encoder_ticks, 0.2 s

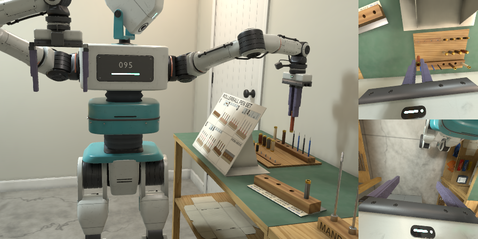R joints 125 49 -90 113 -57 105 -111, 350 -200 351, 0 0 -100, 0 100 0, 128. L joints 114 31 82 90 -110 -85 -24, 139 685 224, 0 1 -100, -99 -14 0, 15. Torso joints 389. Base. Camera 1437 -66 486, -96 20 -21, 20 98 3
3476,2602,1028,3330,1397,3243,780,128,3347,2404,2980,3070,791,1080,1778,15,389,0,0,2048

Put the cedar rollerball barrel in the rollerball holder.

3475,2602,1028,3331,1397,3242,780,128,3316,2321,3009,3106,804,1076,1846,0,389,0,0,2048
